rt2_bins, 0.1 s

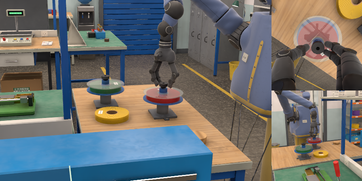R 589 -52 171, -1 0 -100, 60 -80 -1, 46, tips 0 -35 177, 15 34 178, -15 34 178. Camera 1161 1610 676, -24 -92 -30, -97 25 1

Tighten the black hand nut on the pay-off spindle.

0 128 128 128 128 127 165 179 128 128 128 128 128 128 128 128 128
